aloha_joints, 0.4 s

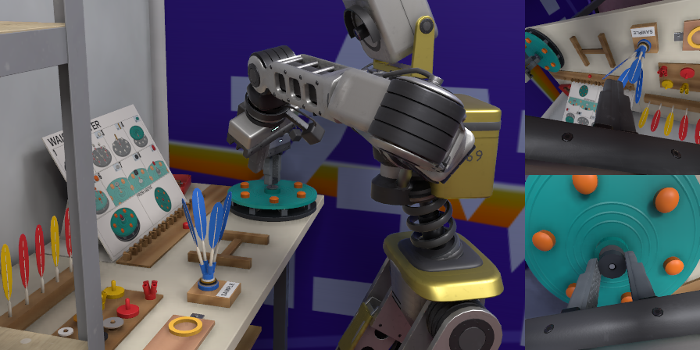R joints 92 119 -103 117 -96 81 -143, 206 -520 80, 0 0 -100, 62 78 0, 30. L joints 128 63 -105 132 -54 59 -164, 310 99 291, 6 -57 -82, 77 55 -33, 0. Torso joints 393. Base. Camera 416 1164 582, -10 -95 -28, -99 11 1
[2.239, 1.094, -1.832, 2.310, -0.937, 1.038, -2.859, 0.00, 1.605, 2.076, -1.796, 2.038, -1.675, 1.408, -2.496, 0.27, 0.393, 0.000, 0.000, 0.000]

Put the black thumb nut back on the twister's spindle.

[2.239, 1.092, -1.832, 2.309, -0.937, 1.037, -2.858, 0.00, 1.607, 2.073, -1.823, 2.033, -1.686, 1.384, -1.993, 0.00, 0.394, 0.000, 0.000, 0.000]
